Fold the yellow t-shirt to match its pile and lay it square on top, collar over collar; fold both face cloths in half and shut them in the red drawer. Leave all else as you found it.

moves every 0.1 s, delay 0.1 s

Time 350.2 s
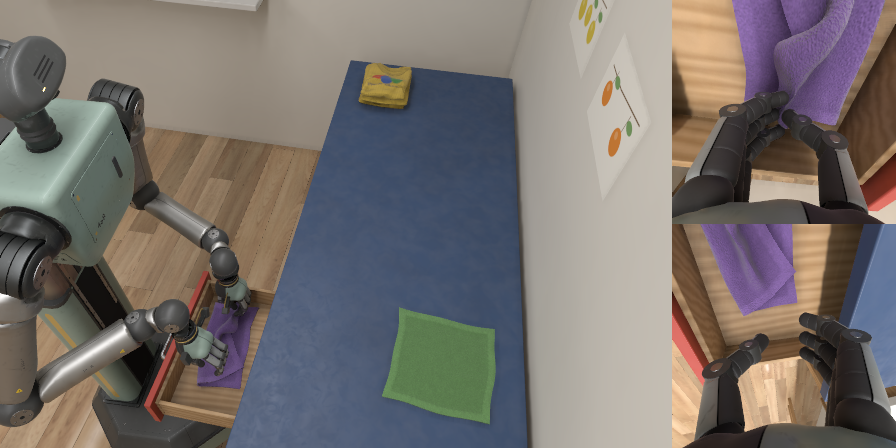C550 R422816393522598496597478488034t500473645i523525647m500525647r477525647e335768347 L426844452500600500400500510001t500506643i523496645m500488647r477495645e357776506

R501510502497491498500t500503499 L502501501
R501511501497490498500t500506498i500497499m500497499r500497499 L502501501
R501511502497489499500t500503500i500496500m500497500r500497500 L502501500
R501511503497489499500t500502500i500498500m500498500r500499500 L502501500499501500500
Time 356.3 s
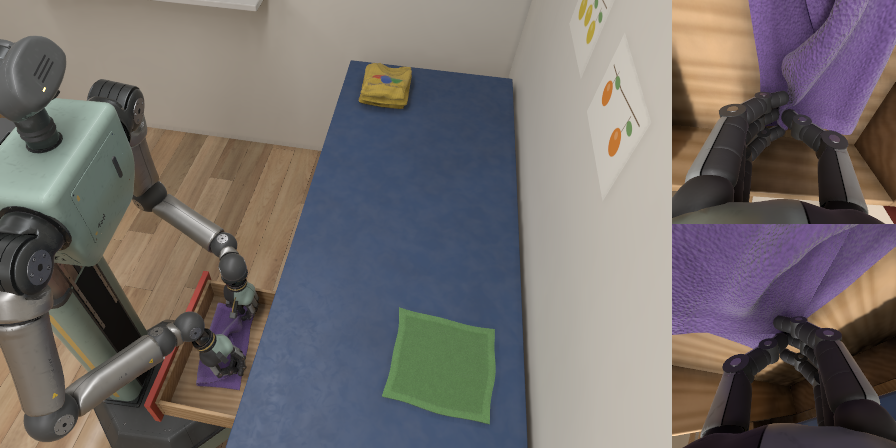C550 R433846403540591494565476572000t500496643i523498644m500509647r477501644e356767339 L431850452500600500401500512001t500506643i523496645m500488647r477496645e363777505

R502500496
R502500495
R502500495
R501500496
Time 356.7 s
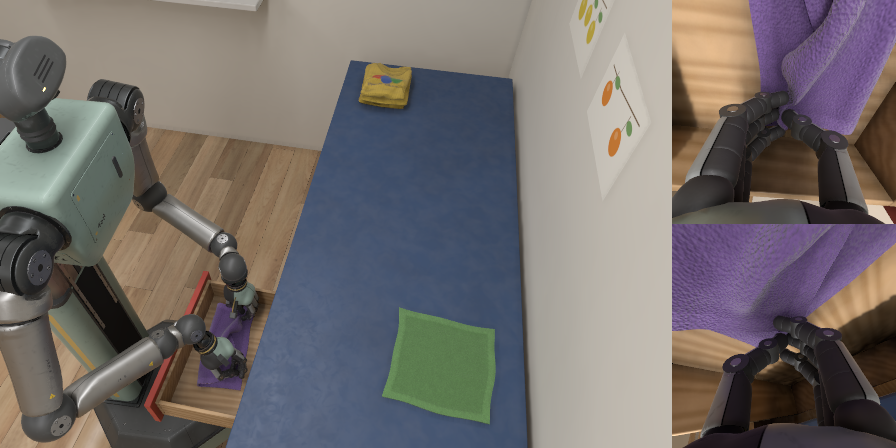C550 R434846401540591494565476572000t500496643i523498644m500509647r477501644e355767339 L431850452500600500401500512001t500506643i523496645m500488647r477496645e363777505

R501500495 L500501501
R502500495
R501500495i500499500 L499501500
R501500495
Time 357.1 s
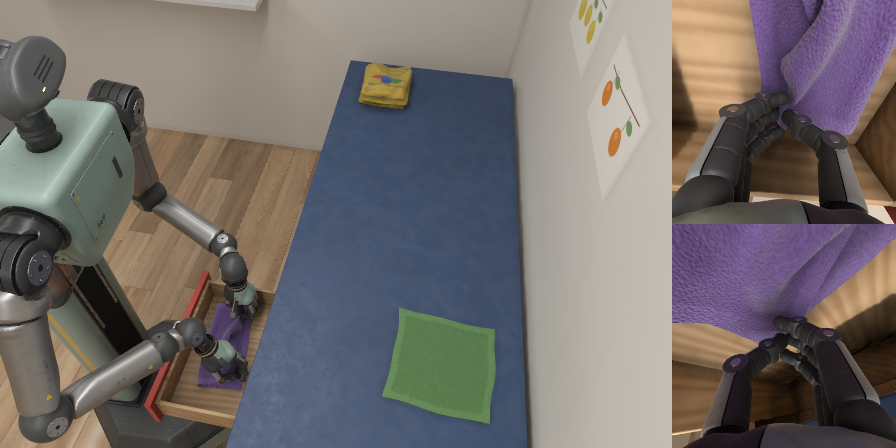C550 R435846399540591494565476572000t500496643i523498644m500509647r477501644e354766338 L431850452500600500401500512001t500506643i523496645m500488647r477496645e363777505

R501500495
R501500495
R501500495
R501500495
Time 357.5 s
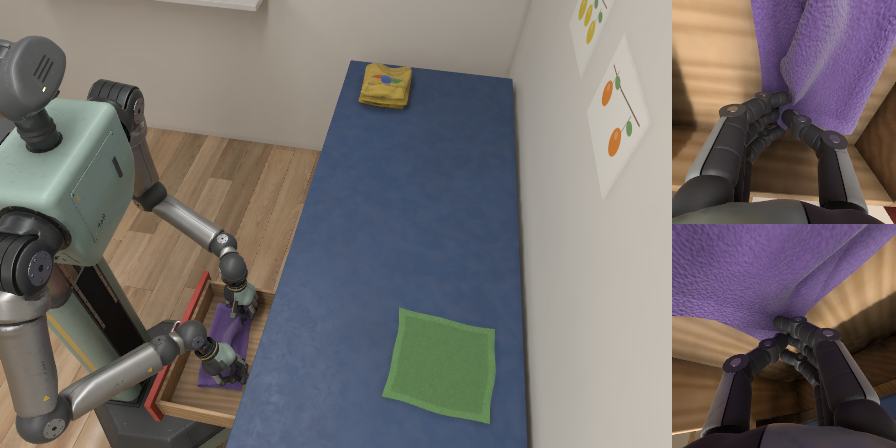C550 R436846397540591494565476572000t500496643i523498644m500509647r477501644e353766338 L431850452500600500401500512001t500506643i523496645m500488647r477496645e363777505

R501500496
R501500496
R501500495
R500500494
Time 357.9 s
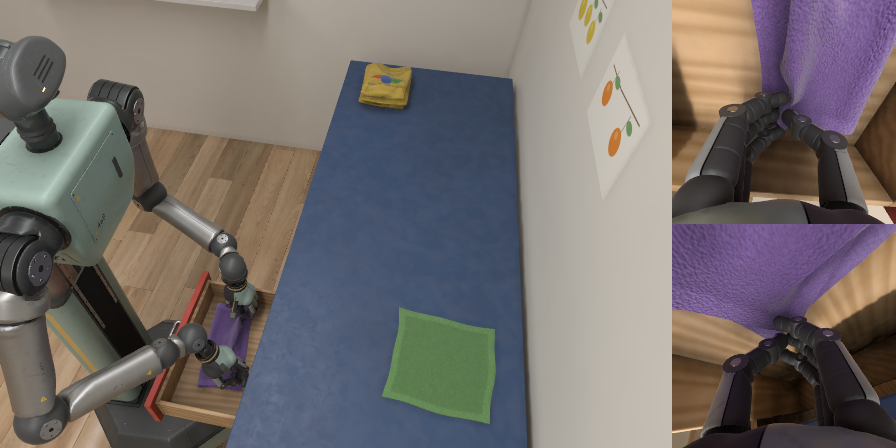C550 R437846395540591494565476572000t500496643i523498644m500509647r477501644e352766337 L431850452500600500401500512001t500506643i523496645m500488647r477496645e363777505

R500500494
R501500495
R501500496
hold
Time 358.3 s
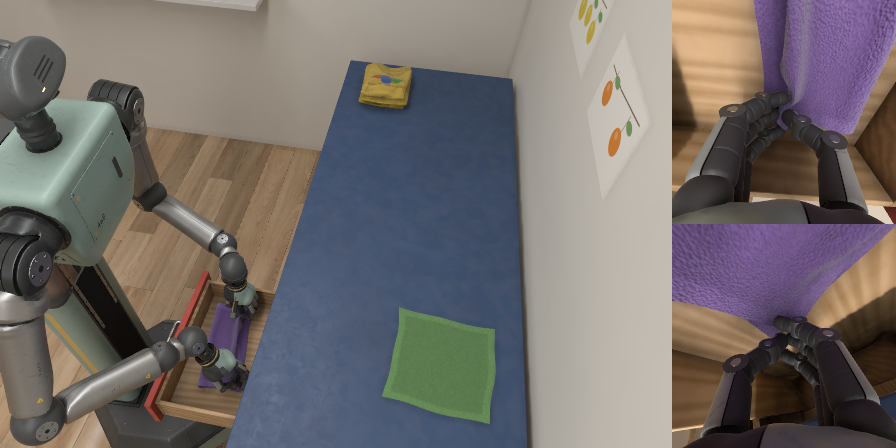C550 R437846393540591494565476572000t500496643i523498644m500509647r477501644e351765337 L431850452500600500401500512001t500506643i523496645m500488647r477496645e363777505

hold
hold
R499500499
R499500498
R499500497
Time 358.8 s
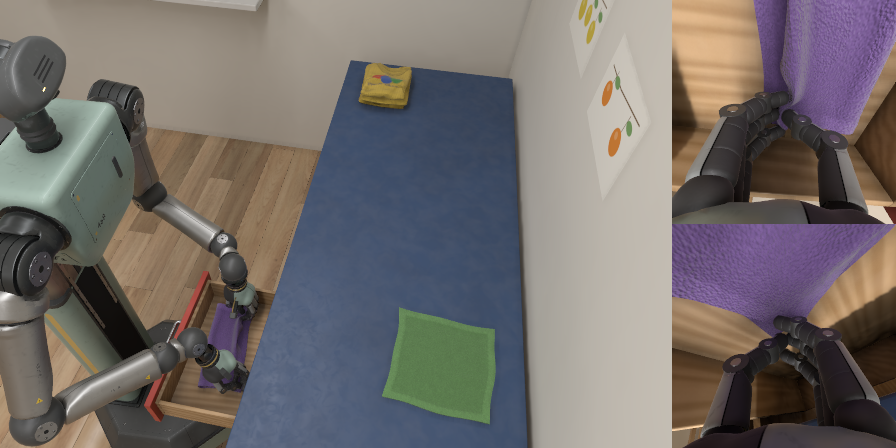C550 R437846392540591494565476572000t500496643i523498644m500509647r477501644e351765337 L431850452500600500401500512001t500506643i523496645m500488647r477496645e363777505

R499500496
R499500496
R499500496
R499500496
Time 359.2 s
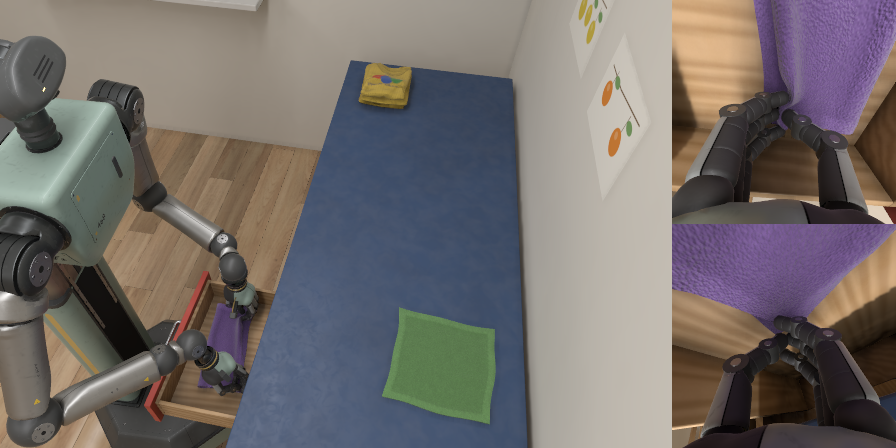C550 R437846390540591494565476572000t500496643i523498644m500509647r477501644e350765336 L431850452500600500401500512001t500506643i523496645m500488647r477496645e363777505

R499499497
R500500497
R500500496
R499500496
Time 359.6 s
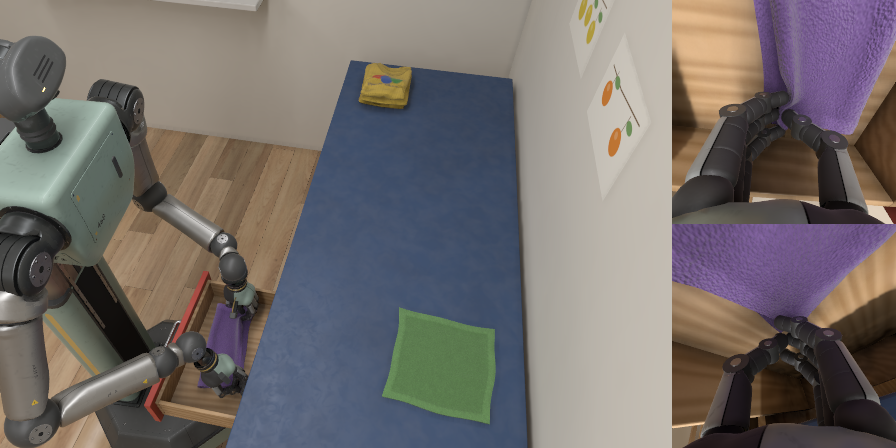C550 R437846389540591494565476572000t500496643i523499645m500509647r477501644e350764335 L431850452500600500401500512001t500506643i523496645m500488647r477496645e363777505

R499500497
R499500498
hold
hold
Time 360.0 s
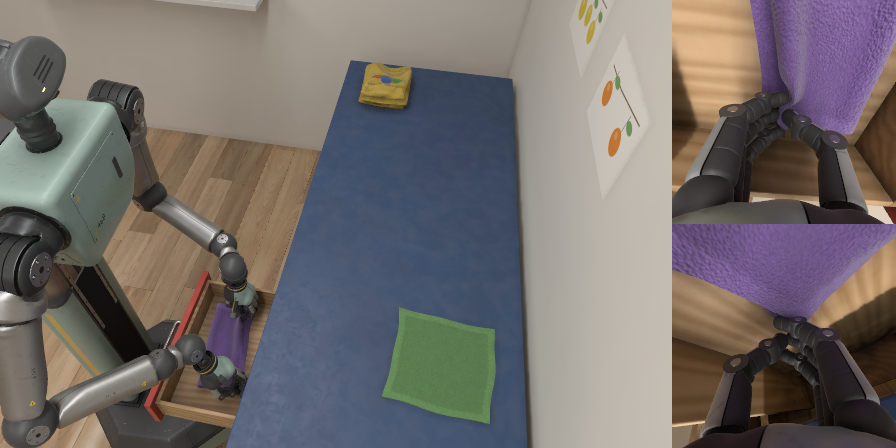C550 R437846387540591494565476572000t500496643i523498644m500509647r477501644e349764335 L431850452500600500401500512001t500506643i523496645m500488647r477496645e363777505

hold
R500499501 L500498501
L500496501500501500500
L500495501
L500495501i500501500
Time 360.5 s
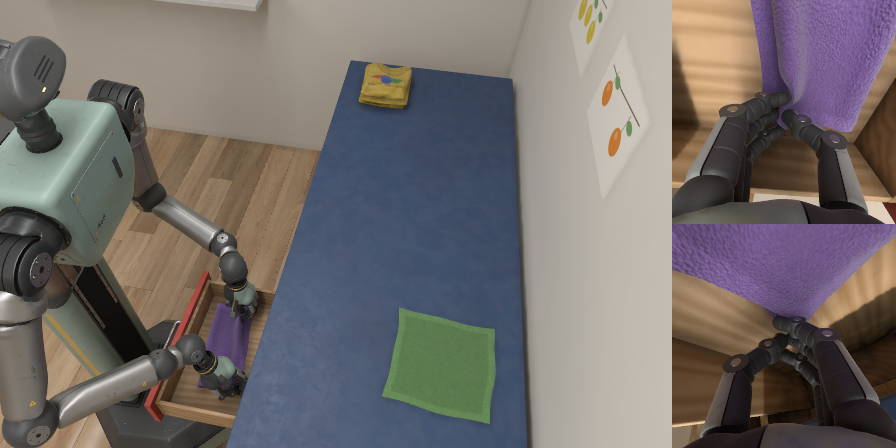C550 R437846387540591494565476572000t500496643i523497644m500509647r477501644e349764335 L431849452500600500401500513001t500506644i523496645m500488647r477496645e363777505

L500494501500500499500
L500494500
L501495500500499500500t500492497m500510497
L501495500
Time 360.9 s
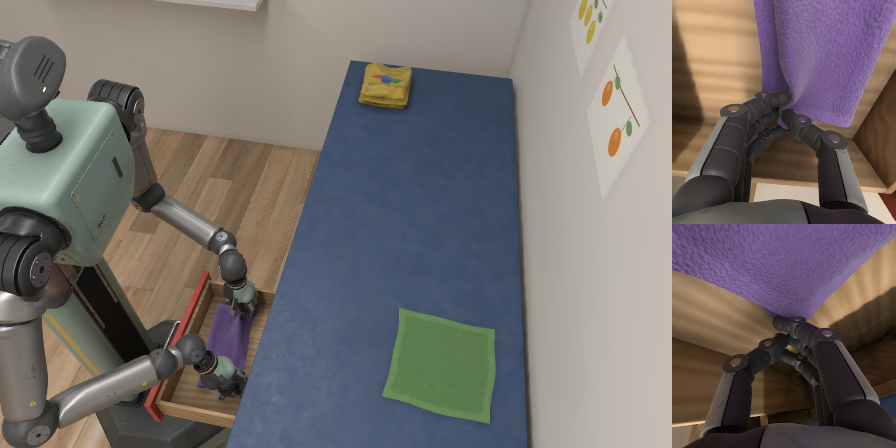C550 R437846388540591494565476572000t500496643i523497644m500509647r477501644e349764335 L431847452500600500401500513001t500506644i523497645m500488647r477496645e362777505

L501495500500498500500
L501495500r500501500
L501497500500499500500t500492496
Lm500511496
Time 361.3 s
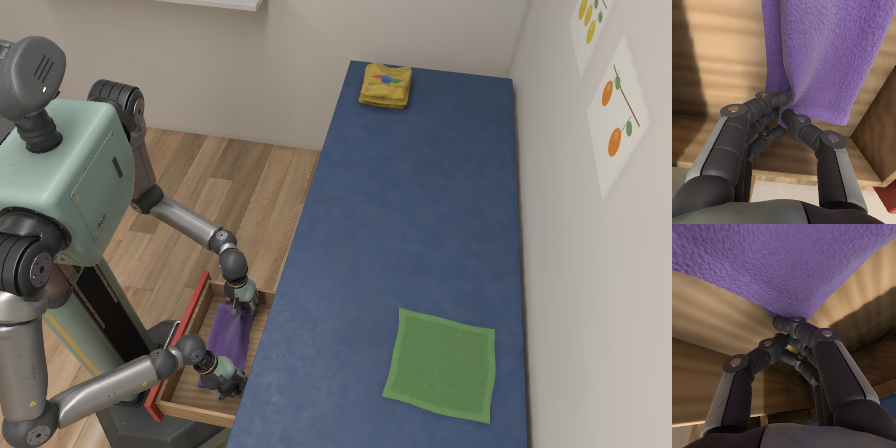C550 R437846387540591494565476572000t500496643i523497644m500509647r477501644e349764335 L432845452500600500401500510001t500506644i523497645m500487648r477497645e361777503

Li500501499
hold
Rt500507497i500501500m500492497r500501500 Li500501500
R499498501t500508496m500491497r500500499 Lt500495497i500499501m500509497r500499500
Rt500509496i500500499 Lt500501500i500496502m500506498r500496501
R498497500t500509495i500499500m500490496r500499500 L500500501t500508501i500491502m500501499r500491502
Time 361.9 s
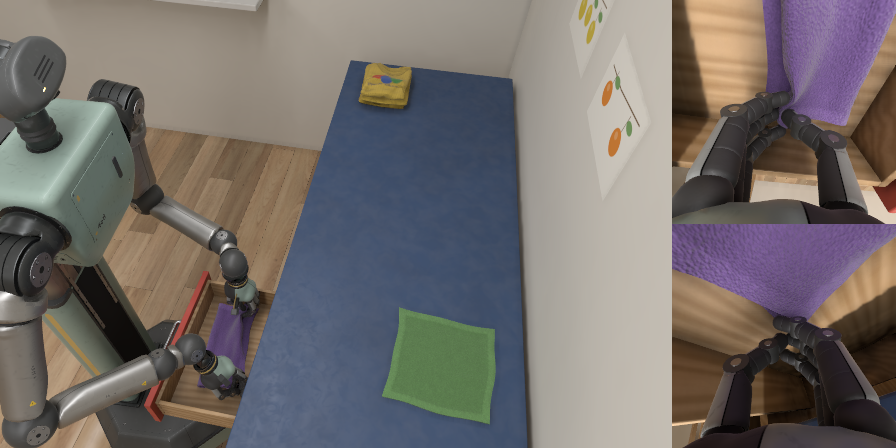C550 R437846388540591494565476572000t500496643i523498644m500509647r477501644e349764335 L432845452500600500401500510001t500506644i523497645m500487648r477497645e362777503

R497496500499500500500t500507497i500501501m500491497r500501501 Lt500504501i500495502m500504499r500495502
R497494501t500508496i500500501m500490496r500500501 L500500501500501500500t500507501i500494501m500500499r500494501
R498493501t500509496r500499500 L500500501t500503500i500498500m500500499r500498500
R497494501t500509495i500499499m500489496 L501500500t500505500i500495500m500496500r500495500
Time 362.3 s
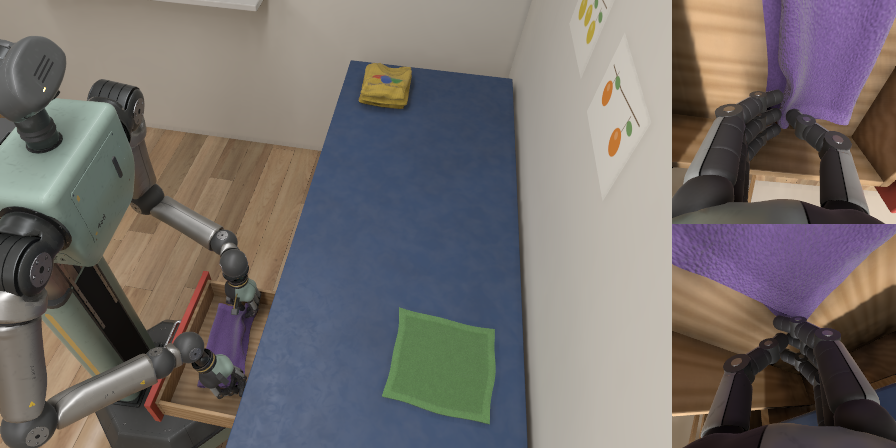C550 R436844388540591493565477572000t500497643i523498644m500509648r477501645e349763334 L432845452500600500401500511006t500513645i523489647m500489647r477489647e362777503

R496493501 Lt500501500i500499500m500499500r500499500
R496493501501502500500t500504497i500503500m500493497r500502500 L500499500500501500500t500504500i500496500m500496500r500496500
R496492501501504501500t500499499i500506502m500495498r500504501 L500499500t500501500i500498500m500498500r500499500
R495491503502506501500t500491501i500512503m500501499r500509502 Lt500505500i500495500m500495500r500495500
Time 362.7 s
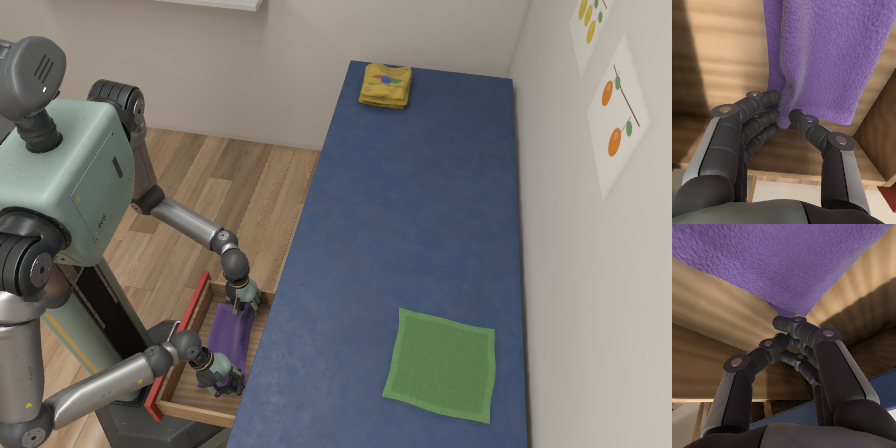C550 R434842388540592493567477571000t500496643i523498644m500509648r477501644e348763333 L433845452500600500401500512012t500516645i523486647m500486647r477486647e362777502

R494491503503508501500t500494501i500508502m500500499r500506502 L500500500t500501500i500499500m500499500r500499500
R493491502504509502500t500493501i500508501m500503499r500507501 L501499500500501499500t500504500i500496500m500496500r500496500
R493489502504510502500t500496501i500504501m500502500r500503501 Lt500501500i500499500m500499500r500499500
R493489504504509502500t500494500i500506500m500505500r500506500 L500496499500501499500t500505500i500496500m500495500r500495500
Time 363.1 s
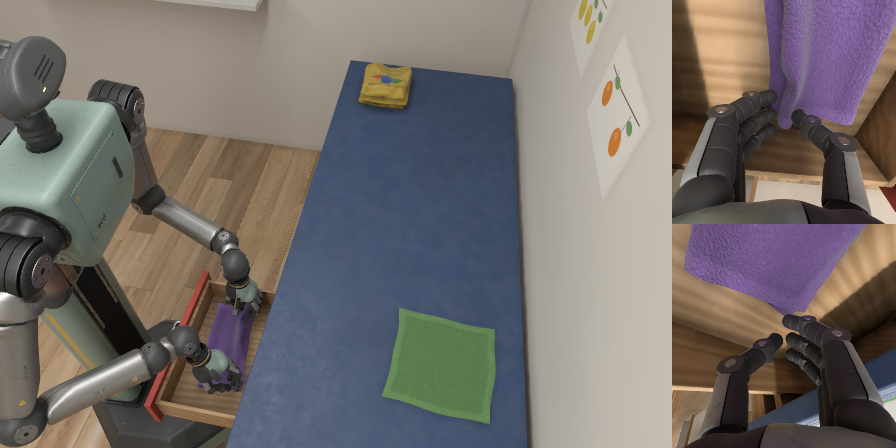C550 R432838388536593493575475561003t500489644i523509646m500510646r477509646e343764336 L433845451501600500401501513018t500519645i523483647m500483647r477483647e363777502

R493489504503509502500t500497500i500503500m500502500r500503500 L499492499500502499500t500501500i500499500m500499500r500499500
R493490503503509502500t500496500i500505500m500504500r500505500 L499489499500502498500t500504500i500496500m500496500r500496500
R494489503504509501500t500498500i500503500m500502500r500502500 L499488498t500501500i500499500m500499500r500499500
R494488503504509501500t500495500i500505500m500505500r500505500 L500487498499501498500t500505500i500496500m500496500r500496500
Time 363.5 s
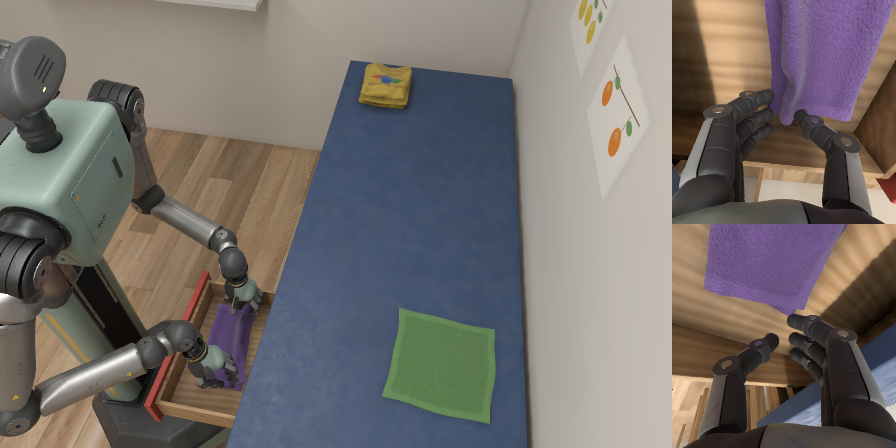C550 R429833389532594494584474548011t500485645i523513646m500514646r477513646e337766341 L433842451503600500401503515024t500522645i523480647m500480647r477480647e362777503

R494488504503509502500t500498500i500502500m500502500r500502500 L500487498499501498500t500507500i500493500m500493500r500493500
R496489504503510502500t500495500i500505500m500504500r500505500 L499487499500501498500t500507500
R497489503503511501500t500498500i500502500m500502500r500502500 L499486498500500498500
R497489503503512501500t500496500i500504500m500504500r500505500 L499486498499500497500
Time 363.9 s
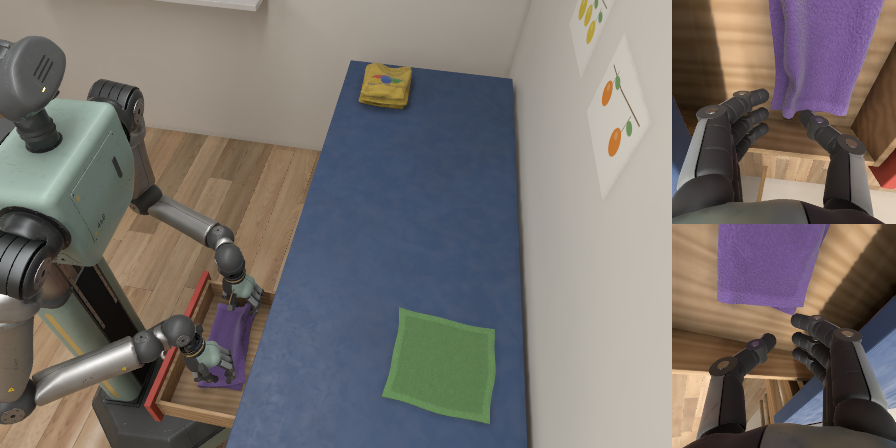C550 R427828391529596495590474534019t500481645i523518646m500518646r477517646e332767348 L434836450505600500402505516036t500528645i523474647m500474647r477474647e361777502

R497488503503511501500t500498500i500502500m500502500r500502500 L498486498499500497500
R497488504503511502500t500496500i500504500m500504500r500504500 L498485498499500497500
R497488504503512502500t500498500i500502500m500502500r500502500 L499485498500500497500
R498488504503512501500t500496500i500504500m500504500r500504500 L499484498500500497500
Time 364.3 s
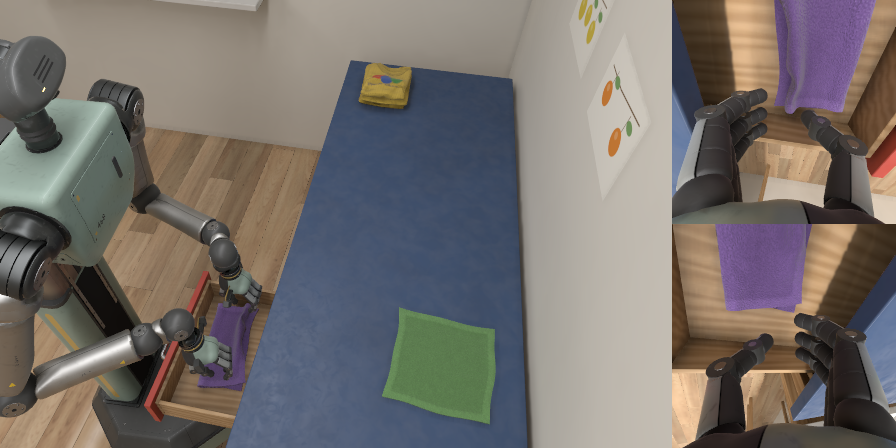C550 R426824392526597495595475517026t500478645i523521646m500521646r477521646e331769352 L433830448510599498402510516039t500529645i523473647m500472647r477473647e359777503

R499487504503511501500t500498500i500502500m500502500r500502500 L499483498499500498500
R499487504503511502500t500496500i500504500m500504500r500504500 L498483498499500498500
R499488503503511502500t500498500i500502500m500502500r500501500 L499483498499500497500
R499488503502511501500t500496500i500503500m500503500r500503500 L499483498500500497500
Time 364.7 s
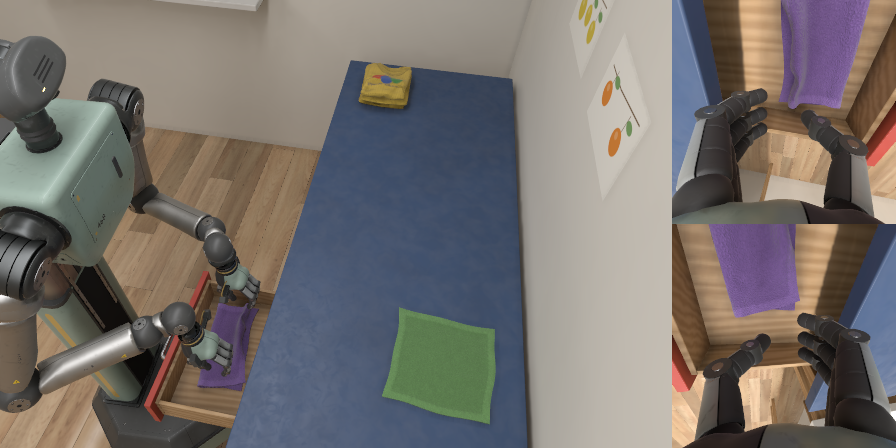C550 R425818393522597496597477499032t500474645i523525647m500525647r477525646e331770355 L433823447514599498402514516039t500529645i523473647m500472647r477473647e358776503

R499489503502509501500t500498500i500501500m500501500 L498485498500500498500
R500492503502507501500t500497500i500502500m500502500r500503500 L499488498
R500494503501505501500i500502500m500502500 L499491499500500499500
R500496501500503500500 L499495500
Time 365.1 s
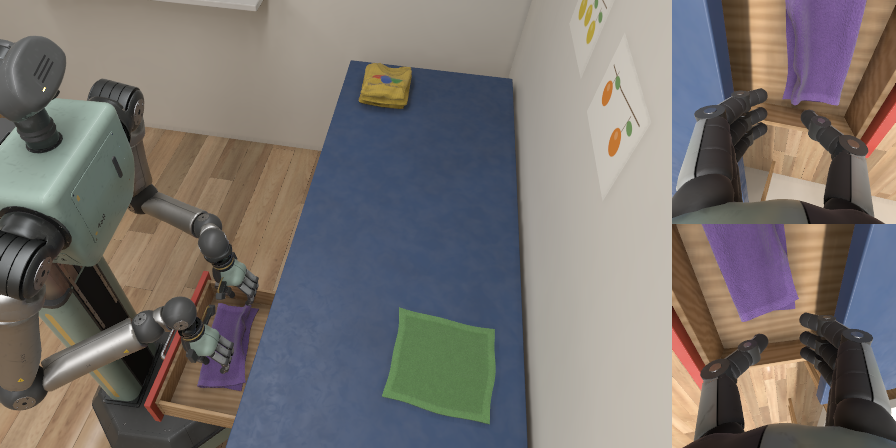C550 R425814394520598497597479486037t500472645i523527647m500527647r477527647e333771356 L433817446516599498403517516039t500529645i523473647m500472647r477473647e358776503

R499499500
hold
hold
L499502501
L500505501t500499500i500501500r500501500
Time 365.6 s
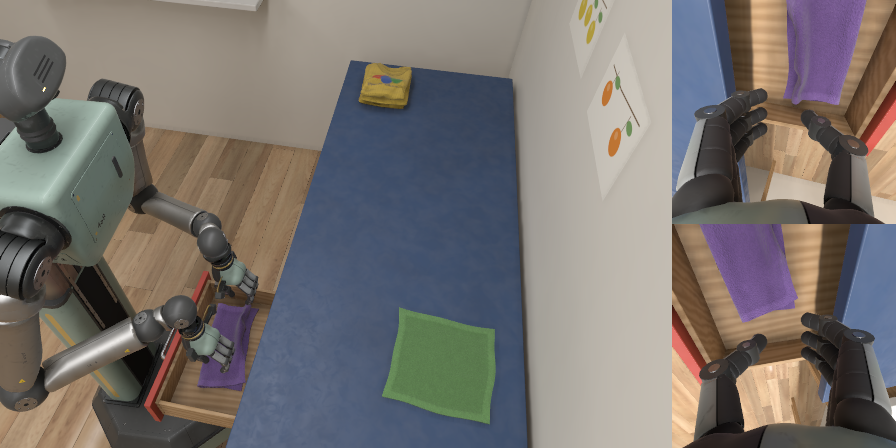C550 R425814394520598496597479484039t500471645i523528647m500528647r477528647e334771356 L433816446517599498403517516039t500529645i523473647m500472647r477473647e358776503

L500509502500499501500m500501500
L500511502500499502500t500498500i500502500m500502500r500502500
L501512502500499502500t500497499i500502499
L501513501500499502500t500493498i500504499m500503499r500503499
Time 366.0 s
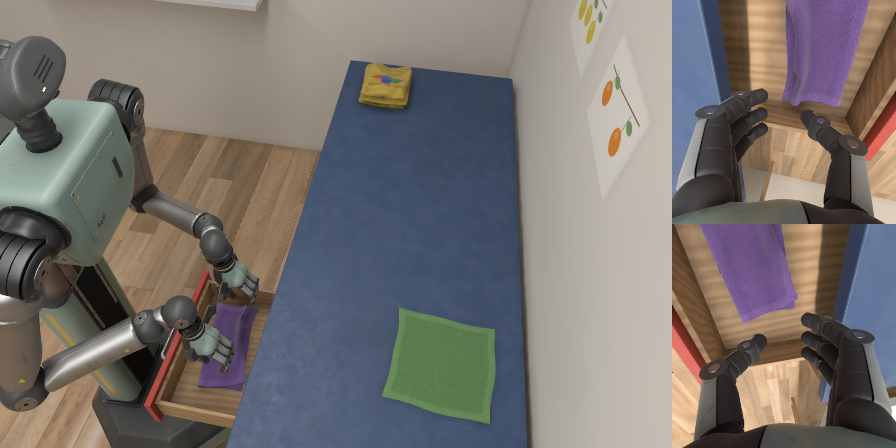C550 R425814394520598496597480484040t500471645i523528647m500528647r477528647e334771356 L434820447515599498402515515038t500529645i523474647m500473647r477473647e358776503

L501514502t500498500i500502500m500502500r500502500
L500514502500500502500t500498500i500501500r500502500
L500513502500499502500t500501500
L500513501500499502500t500498500i500503500m500503500r500503500
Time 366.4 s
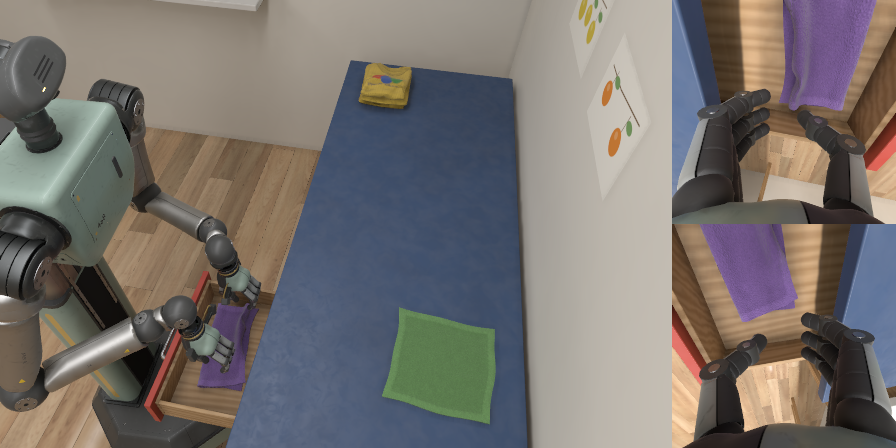C550 R425814394520598496597480484040t500471645i523528647m500528647r477528647e334771356 L434826448512599498402512515032t500525644i523476646m500476646r477476646e360777504

L500513501500499502500i500501500m500502500r500501500
L500512501500499502500t500500501m500501500r500501500
L499512501t500501500
L499512501500500501500t500497500i500502500m500502500r500502500
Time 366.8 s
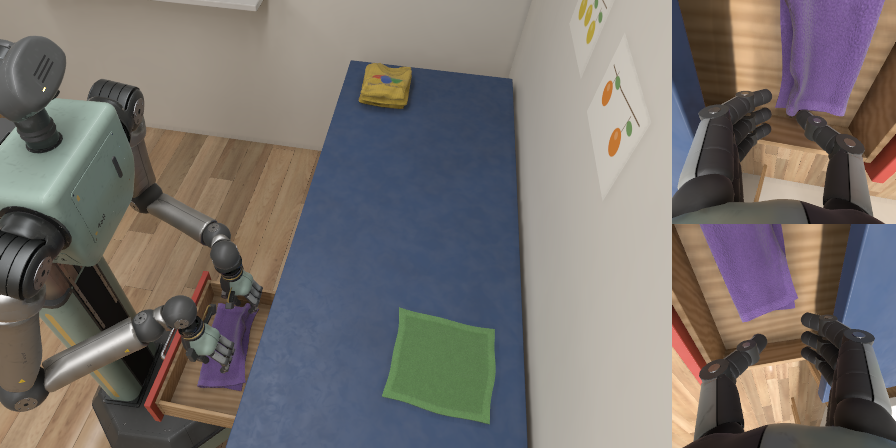C550 R425814394520598496597480484040t500471645i523528647m500528647r477528647e334771356 L434832448509600499401509513029t500524645i523478646m500477647r477478646e361777504

L499512501500500501500t500499500i500501500m500501500r500501500
L499512501500499501500i500499500
L499512501500499501500t500497499i500502500m500502500r500502500
L499511502t500499500i500501500m500501500r500501500
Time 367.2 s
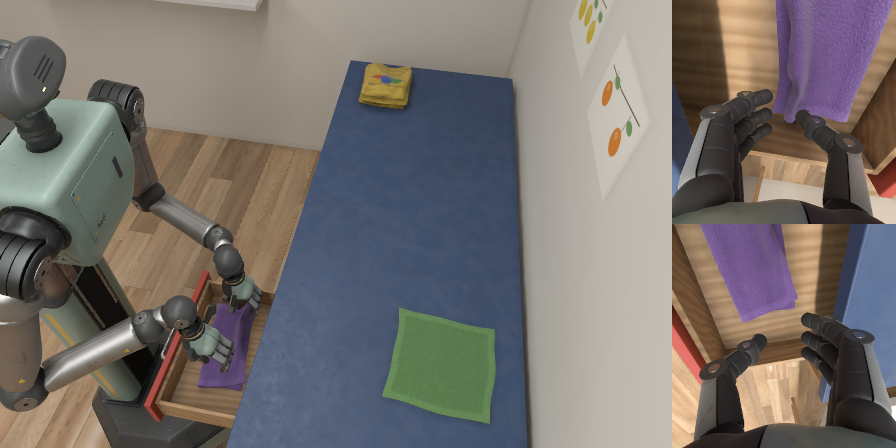C550 R425814394520598496597479484040t500471645i523528647m500528647r477528647e334771356 L434838448507600499401507512027t500523645i523478646m500478647r477479646e362777505

L498510502500500501500i500500501
L497510501500500502500t500497500i500501500m500502500r500502500
L497508501t500500501m500501500r500501500
L497506501t500499500
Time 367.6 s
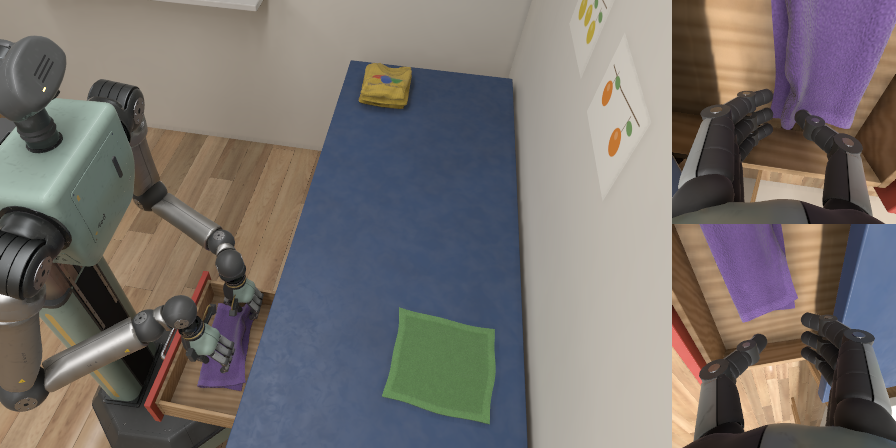C550 R425814395520598496597479484040t500471645i523528647m500528647r477528647e334771356 L434843449505600499401505512024t500521644i523479647m500480646r477480646e363777506

L496505501t500495498i500504499m500503499r500503499
L494505501t500499500i500501500m500501500r500501500
L493504502t500497499i500501500m500502500r500501500
L493504502t500502501m500499501r500499501
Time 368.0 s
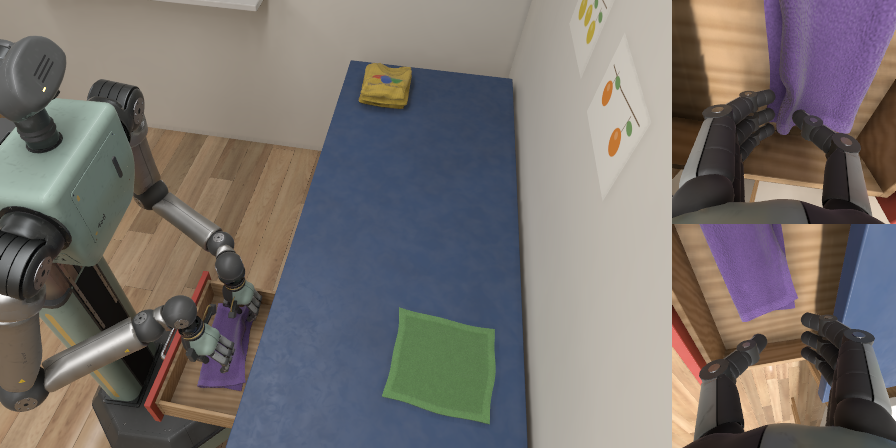C550 R425814394520598496597480484040t500471645i523528647m500528647r477528647e334771356 L432845449505600499401505512019t500519644i523481646m500482646r477482646e364777507

L493503501
L493503501m500499500
L494503502
L494503502
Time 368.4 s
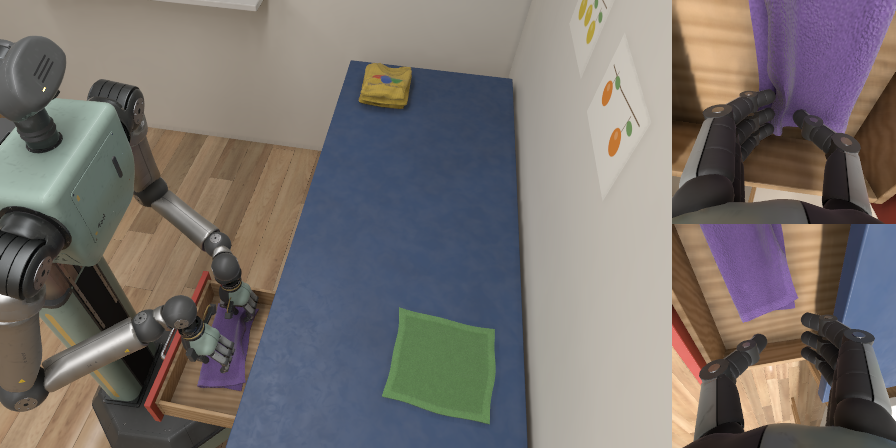C550 R425814394520598496597479484040t500471645i523528647m500528647r477528647e334771356 L429847450505600499401505512021t500520645i523481646m500481647r477481647e363776510

L493503501
L493502501
L494502501
L494502501
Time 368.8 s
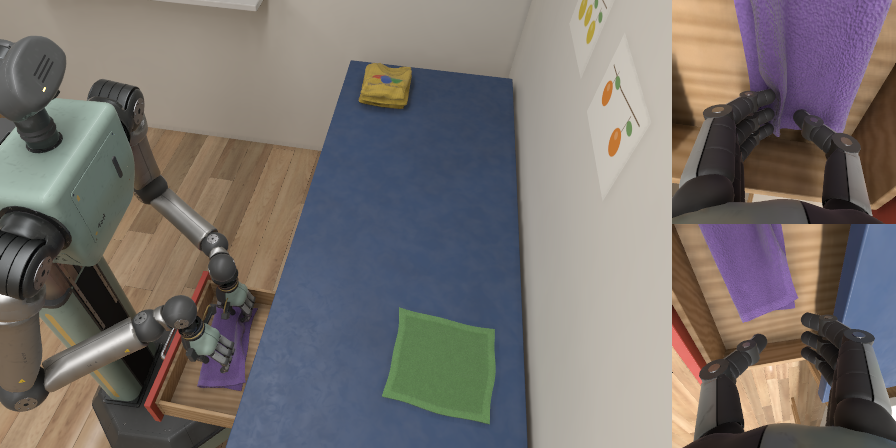C550 R425814394520598496597480484040t500471645i523528647m500528647r477528647e334771356 L427849450505600499401505512022t500520645i523481646m500481647r477481647e362776512

L495501501
L496500501
hold
hold
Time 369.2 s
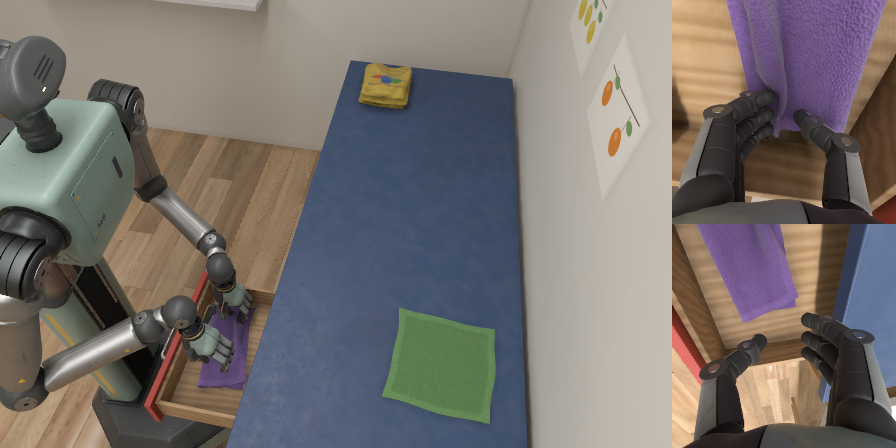C550 R425814394520598496597480484040t500471645i523528647m500528647r477528647e334771356 L425849450505600499401505512022t500520645i523481646m500481647r477481647e362776514

hold
hold
L499501501
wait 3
Lm500501500
L500501500t500503500i500498500m500499500r500498499
L501501500m500498500
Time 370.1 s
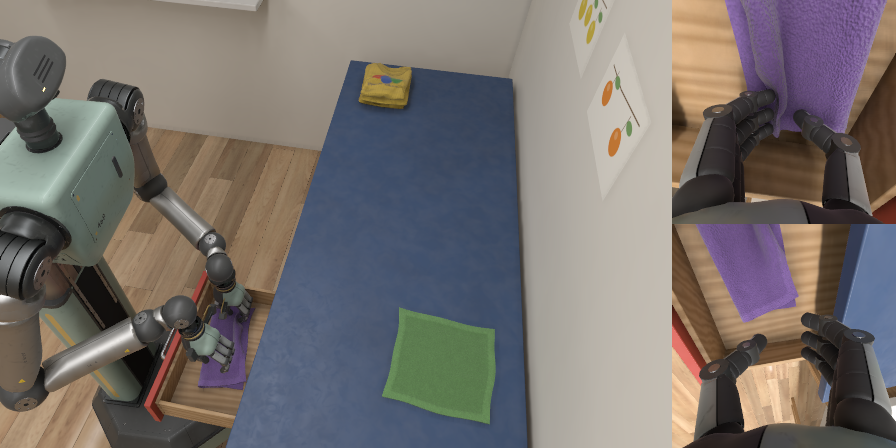C550 R425814394520598496597480484040t500471645i523528647m500528647r477528647e334771356 L425849450505600499401505512022t500520645i523481646m500481647r477481647e362775514

L501500500t500505500i500496500m500496500r500496499
L502500500t500505500m500496500r500495500
L502500500t500507501i500496501m500495501r500495501
L502500500t500507501m500494500
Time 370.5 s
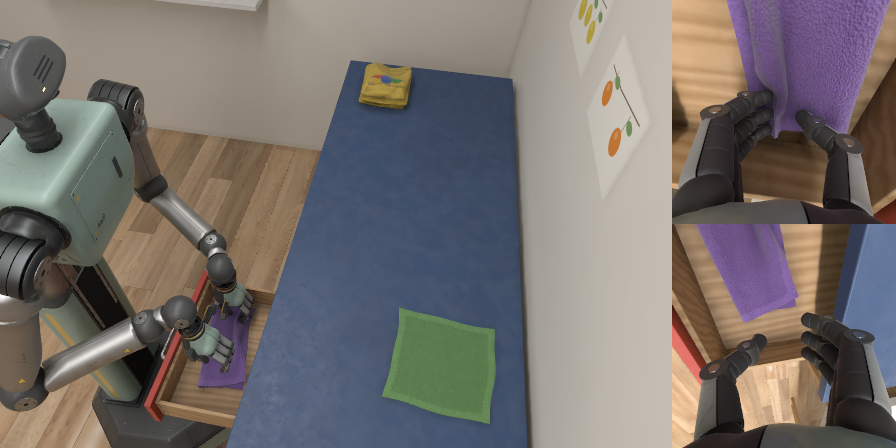C550 R425814394520598496597479484040t500471645i523528647m500528647r477528647e334771356 L425850450505600499401505512027t500523644i523478646m500478646r477478646e362776513

L502500500t500508501i500496500r500496501
L502501500t500507501m500498500
L501501500t500507500i500496500m500498500r500497500
L501500500t500507500m500498500r500497500
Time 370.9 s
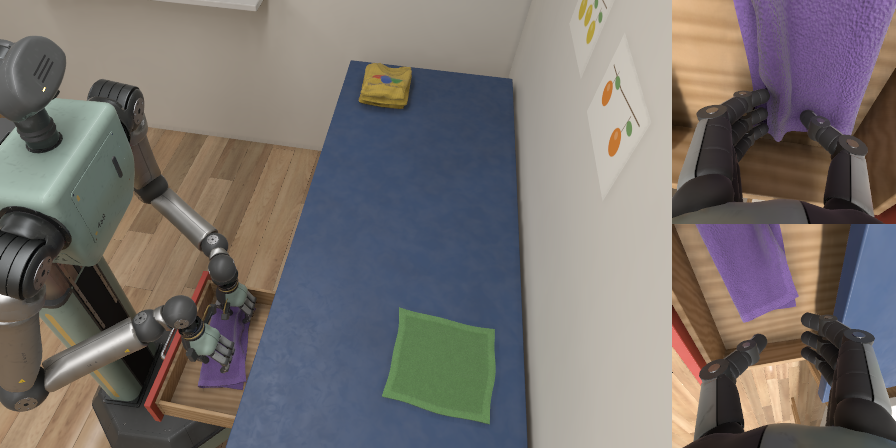C550 R425814394520598496597480484040t500471645i523528647m500528647r477528647e334771356 L427850450505600499401505512038t500529645i523475647m500473647r477474647e363776512

L501500500t500508500i500496500m500497500r500497500
L502501500t500507500m500497500r500497500
L502501500t500507500i500496500m500496500r500496500
L501500500t500507500i500496500
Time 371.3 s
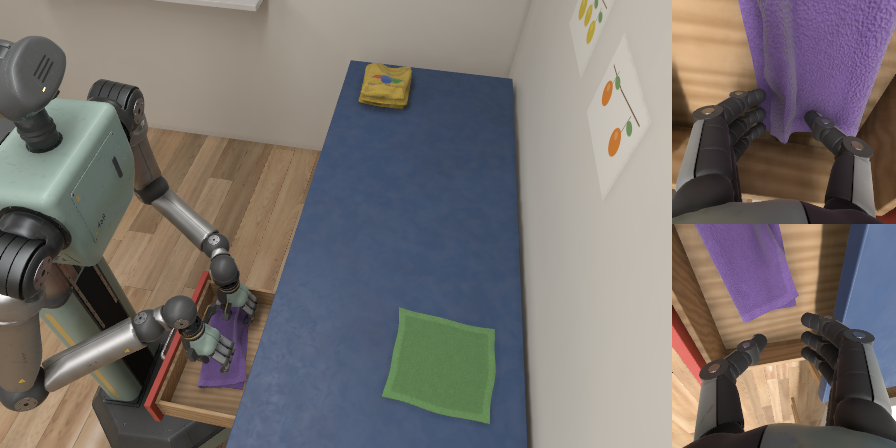C550 R425814394520598496597480484040t500471645i523528647m500528647r477528647e334771356 L428850450505600499401505512046t500534645i523471647m500470647r477471647e363776512

L501500500t500507501i500495500m500496500r500496500
L502500500
hold
L500501500
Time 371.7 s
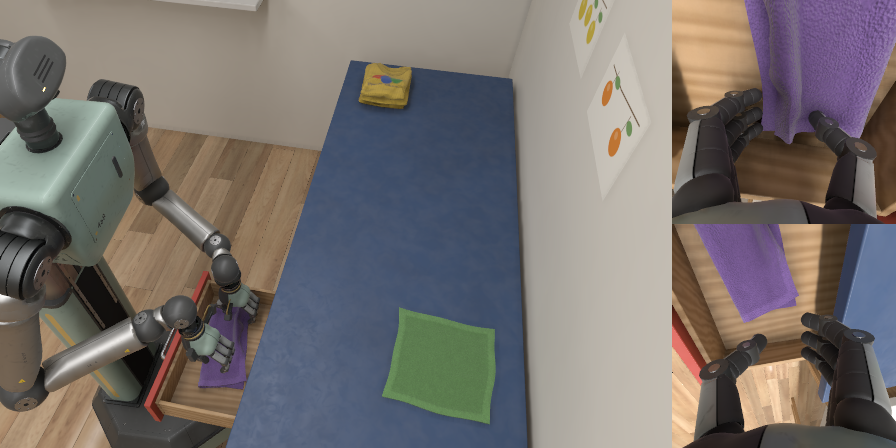C550 R425814394520598496597480484040t500471645i523528647m500528647r477528647e334771356 L429850450504600499401505512055t500539645i523466647m500466647r477467647e364776511

L499501500t500502500m500499500r500499500
Lt500501500
hold
Lt500499500
hold
L499498500500500500500t500499500
L499497500t500498500
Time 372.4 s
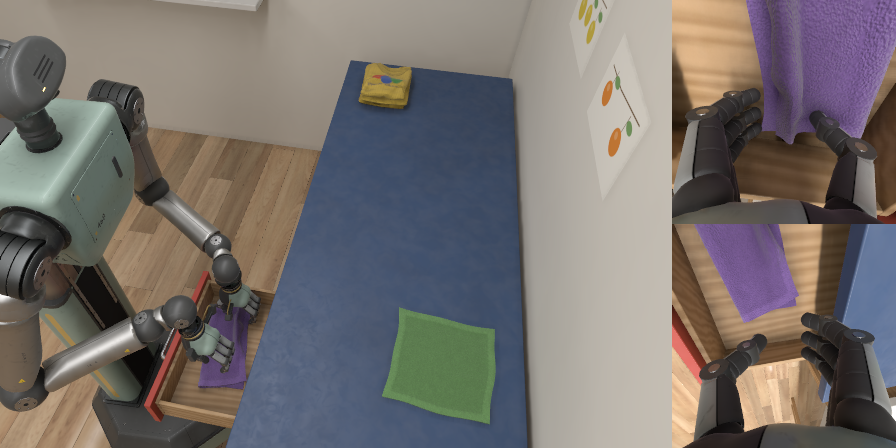C550 R425814394520598496597480484040t500471645i523528647m500528647r477528647e334771356 L429850450504600499401504512057t500540645i523465647m500465647r477465647e364776510

L499495500t500497500i500501500m500501500r500501500
L499492501500501500500r500502500
L499490501t500494500i500504500m500504500r500504500
L498490501500501501500t500498500i500501500m500501500r500501500
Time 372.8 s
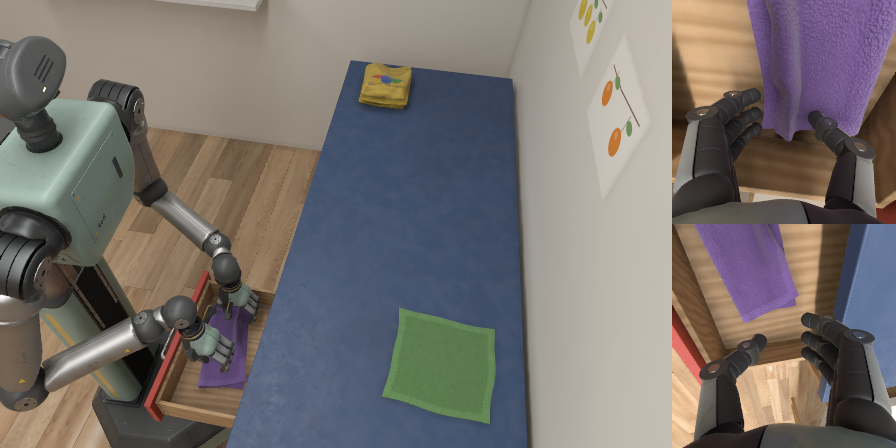C550 R425814394520598496597480484040t500471645i523528647m500528647r477528647e334771356 L429848450504600499401504512054t500538645i523466647m500466647r477466647e362776509

L498491501500501501500r500501500
L498494502501501501500t500496500i500502500m500502500r500503500
L497496502501501501500t500499500i500502500m500502500r500502500
L496497502500501502500t500496500i500505500m500505500r500504500
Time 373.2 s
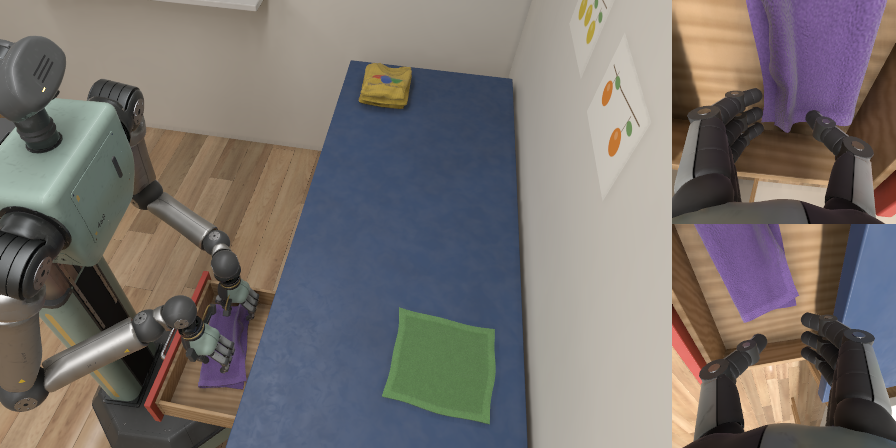C550 R425814394520598496597480484040t500471645i523528647m500528647r477528647e334771356 L428844450502600500401502514050t500535645i523467647m500467647r477468647e360776507

L496498502t500495500i500505500m500505500r500505500
L495498502500501501500i500505500m500505500r500506500
L495498502501501501500t500495500i500505500m500505500r500506500
L495499502t500495500i500505500m500505500r500505500
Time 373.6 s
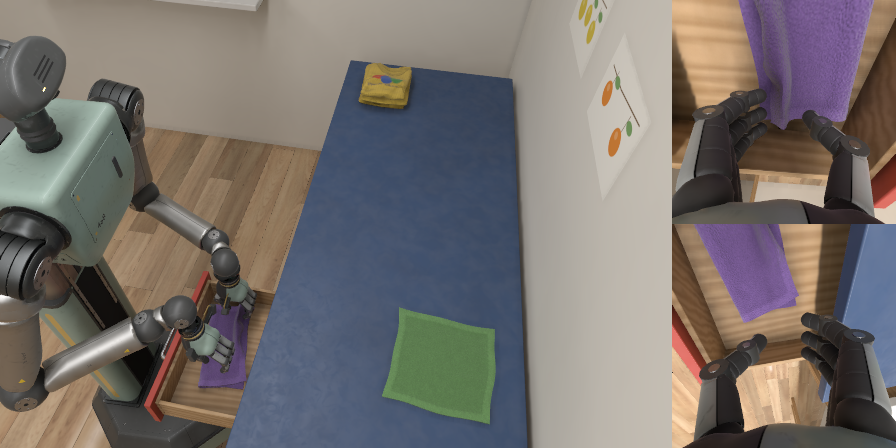C550 R425814394520598496597479484040t500471645i523528647m500528647r477528647e334771356 L426843451500600499401500515040t500530645i523472647m500473647r477474647e357776505

L496499502500500501500t500495500i500505500m500505500r500506500
L496500502t500495500i500505500m500505500r500504500
L497501501500500501500t500495500i500504500
L497503501t500498500i500501500m500501500
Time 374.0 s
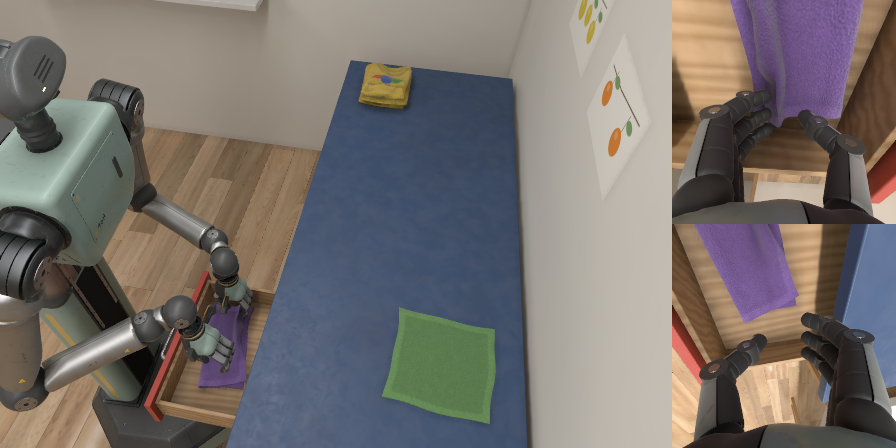C550 R425814394520598496597480484040t500471645i523528647m500528647r477528647e334771356 L425843452498600500401499515029t500525645i523478647m500478647r477480647e356776504

L497505501t500495498i500502499m500503499r500503499
L498506501t500498500i500501500m500501500r500501500
L499506501t500497500i500502500m500501500r500502500
L499504501t500495498i500503499m500503499r500503499
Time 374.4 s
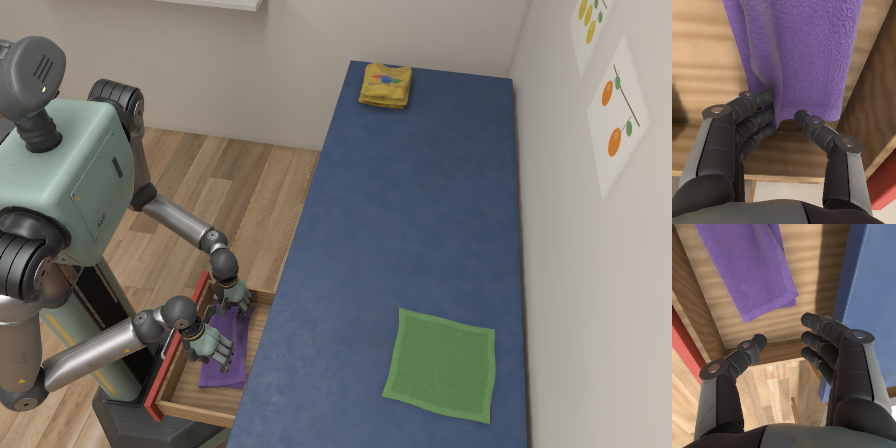C550 R425814394520598496597480484040t500471645i523528647m500528647r477528647e334771356 L424845452498600500401498516022t500521644i523481646m500481646r477482646e356776505

L499502500t500501500i500499500m500500501r500501500
L499501500t500501500i500499500m500500501r500498500
Lt500502502i500499501
Lt500501501
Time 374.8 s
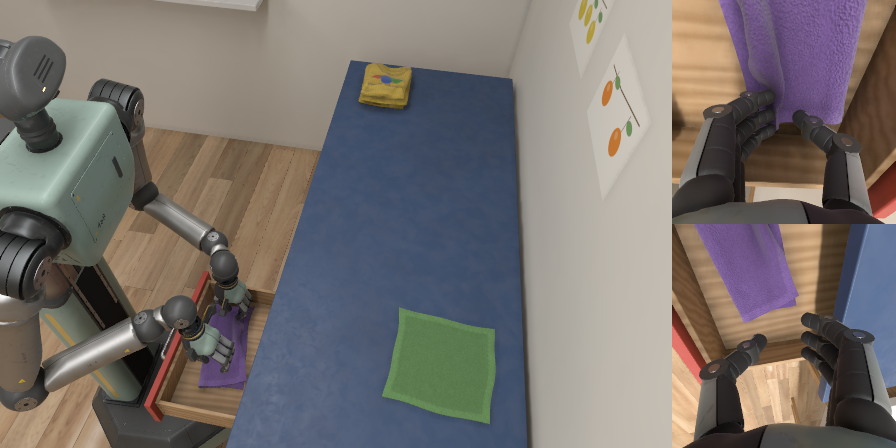C550 R425814394520598496597480484040t500471645i523528647m500528647r477528647e334771356 L424847452498600500401498515021t500520644i523481646m500481647r477482646e357776506

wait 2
L500501500
L500502500
L499502501
L499502501500501500500
